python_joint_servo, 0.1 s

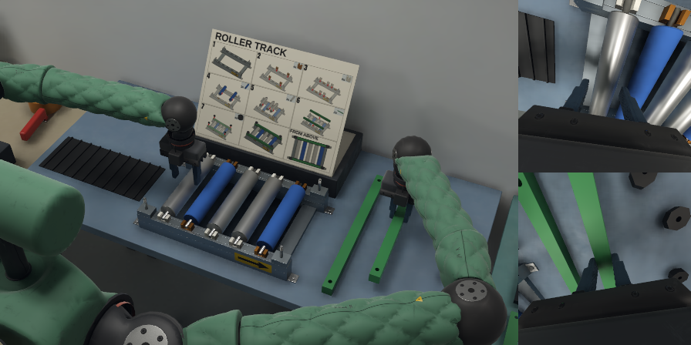R joints 108 63 -116 96 -83 79 -151, 794 -494 62, 1 0 -100, 2 -100 0, 25. L joints 97 37 -96 117 -87 86 -99, 661 48 93, 0 0 -100, 2 -100 0, 54. Torso joints 591. Base. Camera -390 -682 1322, 65 32 -69, 43 -90 -1
right.servo_j([1.888, 1.098, -2.017, 1.672, -1.452, 1.383, -2.628])
right.gripper.move(0.025)
left.servo_j([1.687, 0.639, -1.669, 2.038, -1.512, 1.499, -1.732])
left.gripper.move(0.054)
torso.move(0.591)
base.move(0.000, 0.000, 0.000)

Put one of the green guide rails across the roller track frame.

right.servo_j([1.931, 1.080, -2.010, 1.699, -1.427, 1.421, -2.500])
right.gripper.move(0.000)
left.servo_j([1.714, 0.676, -1.652, 2.049, -1.477, 1.524, -1.678])
left.gripper.move(0.051)
